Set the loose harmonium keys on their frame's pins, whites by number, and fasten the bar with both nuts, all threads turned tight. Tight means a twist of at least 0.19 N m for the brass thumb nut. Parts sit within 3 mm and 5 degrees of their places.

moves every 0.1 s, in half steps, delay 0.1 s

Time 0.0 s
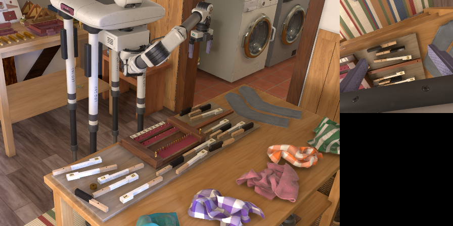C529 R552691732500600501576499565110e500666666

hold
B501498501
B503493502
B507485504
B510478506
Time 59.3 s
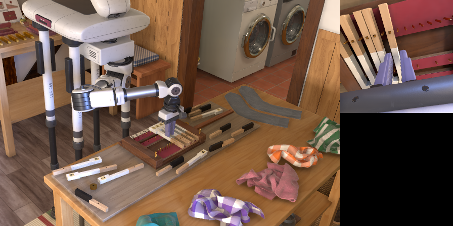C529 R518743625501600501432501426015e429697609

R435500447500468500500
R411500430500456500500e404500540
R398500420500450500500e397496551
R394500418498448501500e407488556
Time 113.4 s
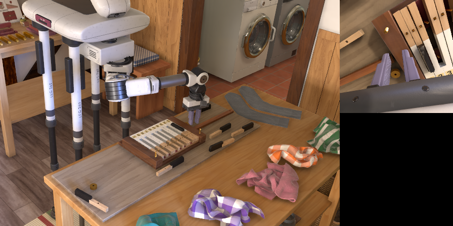C529 R553739648500600500407500464022e470683610

R629498540499580498500e633512535
R629502540500582500500
R632502541499582498500
R632500541499580498500
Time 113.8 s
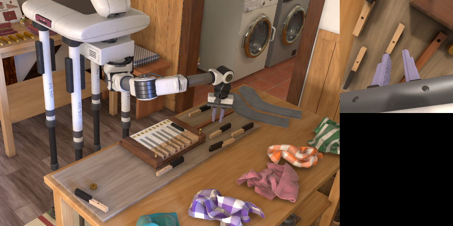C529 R577739655499600501401499515022e491684617

R629500540500578497500
R617504535500572497500
R599508528500562497500
R566512519500540497500
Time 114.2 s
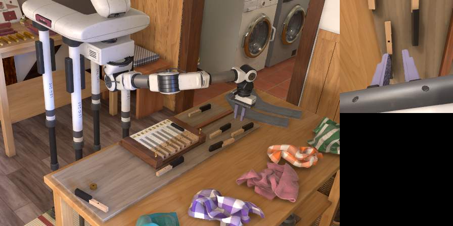C529 R605740664499600502427498568022e519685637

R535514508499520498500
R513510500499508498500
R503504500
hold
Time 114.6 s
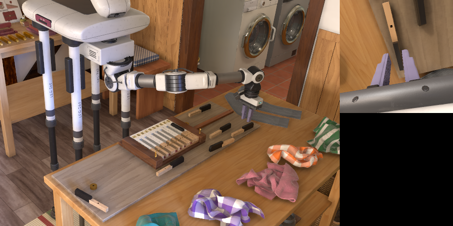C529 R609742666500600501434499575022e522687640

hold
R500506500
R500514500
R500524500500502500500
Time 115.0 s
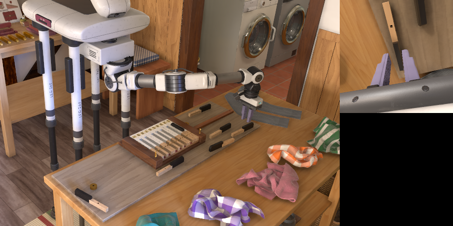C529 R609743666500600501434499575022e522687640

R500530500
R500532500
R502532499
R499526498
